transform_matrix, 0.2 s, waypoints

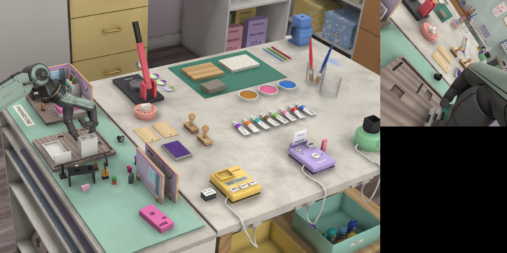R 527 187 843, 9 -26 -96, 98 20 3, 14, tips 19 33 149, 20 79 150, 8 52 89, -13 48 79. Camera 251 -1519 1951, 30 79 -53, 95 -32 5
matrix: -0.183 0.979 0.085 0.527 0.944 0.200 -0.263 0.187 -0.274 0.033 -0.961 0.843; gripper: 0.014; thumb: 0.019 0.033 0.149; index: 0.020 0.079 0.150; middle: 0.008 0.052 0.089; ring: -0.013 0.048 0.079

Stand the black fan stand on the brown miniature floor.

matrix: -0.183 0.979 0.085 0.527 0.944 0.200 -0.263 0.187 -0.275 0.032 -0.961 0.843; gripper: 0.015; thumb: 0.019 0.032 0.148; index: 0.020 0.080 0.150; middle: 0.008 0.052 0.090
